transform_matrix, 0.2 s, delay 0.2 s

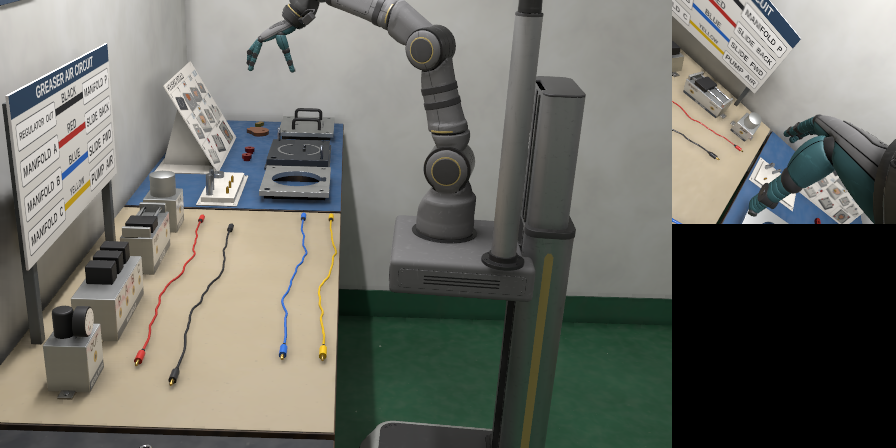R 487 -138 1217, 0 0 -100, 100 0 0, 81, tips 13 -10 103, 18 89 104, 3 90 105. Base. Camera 133 1767 1558, 9 -93 -35, -99 -11 3
matrix: 0.000 1.000 0.001 0.487 1.000 0.000 0.002 -0.138 0.002 0.001 -1.000 1.217; gripper: 0.081; thumb: 0.013 -0.010 0.103; index: 0.018 0.089 0.104; middle: 0.003 0.090 0.105
base: 0.000 0.000 0.000

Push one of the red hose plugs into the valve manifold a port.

matrix: 0.000 1.000 0.000 0.488 1.000 0.000 -0.001 -0.136 -0.001 0.000 -1.000 1.217
base: 0.023 0.069 0.024
